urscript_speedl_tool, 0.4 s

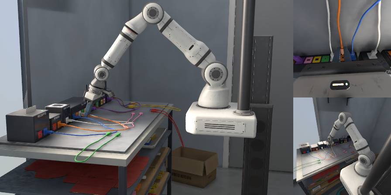R -295 390 1772, -35 93 8, -22 0 -98, 10. Base. Camera 434, 0 17 99, 100 0 0

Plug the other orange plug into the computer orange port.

speedl(in_tool([-0.032, -0.003, 0.013, 0.00, 0.00, 0.00]), a=5)
rq_move(255)
set_base([0.000, 0.000, 0.000])
